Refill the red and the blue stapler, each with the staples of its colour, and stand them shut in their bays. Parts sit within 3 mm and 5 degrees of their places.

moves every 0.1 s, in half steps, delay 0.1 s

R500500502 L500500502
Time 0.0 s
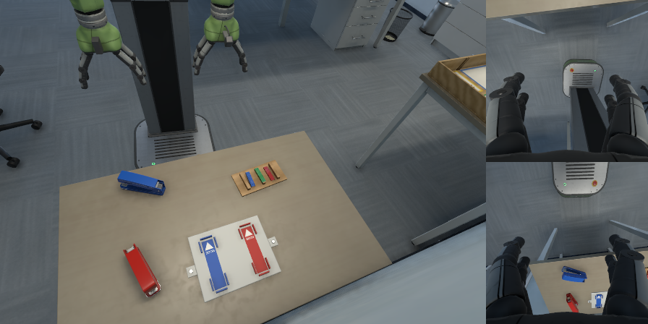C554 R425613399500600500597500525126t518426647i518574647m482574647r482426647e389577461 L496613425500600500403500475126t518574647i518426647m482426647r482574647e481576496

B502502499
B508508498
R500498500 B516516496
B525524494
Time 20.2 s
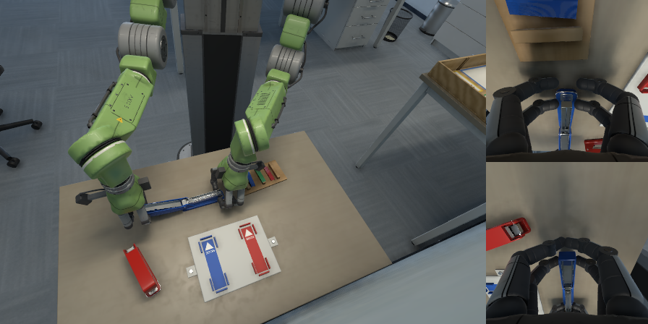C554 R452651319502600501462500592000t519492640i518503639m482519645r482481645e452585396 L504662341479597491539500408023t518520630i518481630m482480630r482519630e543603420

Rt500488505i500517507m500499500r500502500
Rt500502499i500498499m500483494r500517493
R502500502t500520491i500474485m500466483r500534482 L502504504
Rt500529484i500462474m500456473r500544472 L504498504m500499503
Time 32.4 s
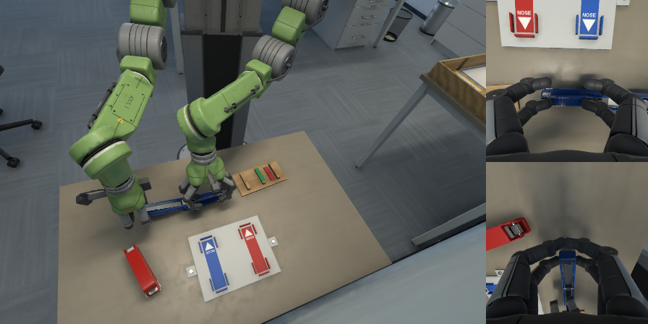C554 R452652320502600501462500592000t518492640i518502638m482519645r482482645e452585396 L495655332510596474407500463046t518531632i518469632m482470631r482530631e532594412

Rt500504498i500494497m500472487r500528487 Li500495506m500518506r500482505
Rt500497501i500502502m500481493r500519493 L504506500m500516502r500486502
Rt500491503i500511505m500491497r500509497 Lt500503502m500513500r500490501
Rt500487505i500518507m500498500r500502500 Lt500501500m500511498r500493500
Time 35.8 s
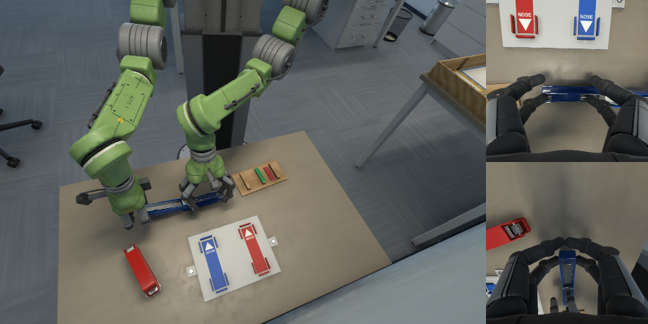C554 R452651320502600501462500592004t518487642i518507641m482520646r482481646e452585396 L495653333509596474407499464067t518541642i518459642m482458643r482542643e532593412

Rt500520490i500475485m500465482r500534482 Lr500503500
Rt500529484i500462475m500456472r500544472 Lm500496500
Rt500521488i500472481
Rt500511494i500484491m500463479r500537479 Lm500497500
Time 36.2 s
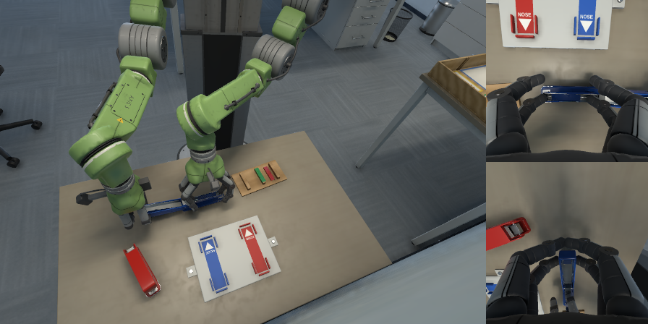C554 R452652320502600501462500592000t518492640i518502637m482519645r482482645e452585396 L495653332509596474407499464067t518541642i518459642m482458643r482542643e532593412

Rt500505498i500493497m500471486r500529486
Rt500498501i500501502m500480492r500520492
Rt500492503i500510505m500489496r500510496 Lr500502501
Rt500487505i500518507m500498500r500501500 L504504502m500497501
Rt500492503i500512504m500494498r500506498 L504498502
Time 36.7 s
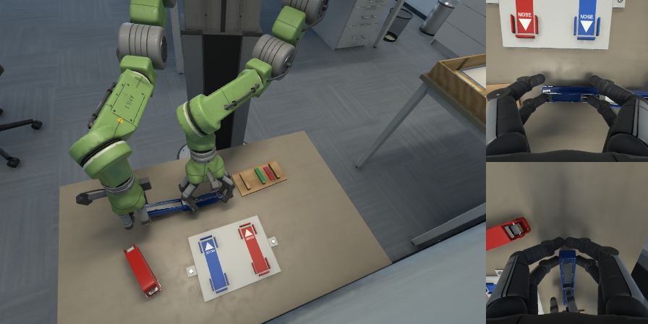C554 R452651319502600500462500592004t518487642i518507641m482520646r482481646e452585396 L495653332510596474407499464067t518541642i518459642m482458643r482542643e532593412

Rt500510496i500487494m500475490r500525490 L506490504500494500500t500496496i500505494m500504494r500496494
Rt500526486i500466479m500460476r500540476 L508484505500484506500t500492491i500510488m500510488r500490488
Rt500527485i500464476m500457472r500543472 L509484509501468514500t500488489i500511489m500512489r500488489
Rt500515491i500479485m500458474r500541474 L513488511502452522500i500510493m500511493r500489493
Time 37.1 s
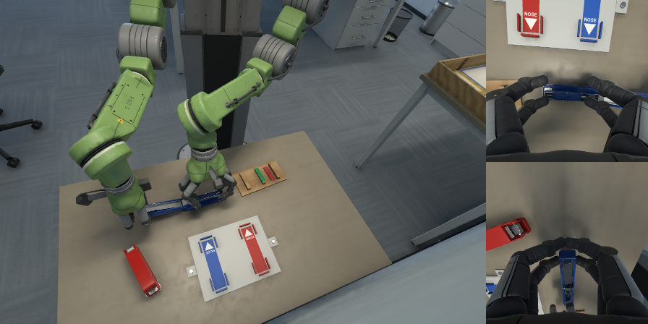C554 R452652319502600501462500592000t518492640i518502638m482519645r482482645e452585396 L496651333509596475410497457053t518535636i518467635m482466635r482534635e533593413

Rt500509495i500488493m500466482r500534482 L515496515504440526500i500510498m500510497r500490497
Rt500502499i500496499m500475489r500525489 L517502515504436528500t500498499i500505500m500506499r500494499
Rt500496502i500505503m500484494r500516494 L517504515506436527500t500497500i500505500m500505500r500495500
Rt500489504i500514506m500494498r500506498 L517504513508436527500t500494500i500504500m500504500r500495500
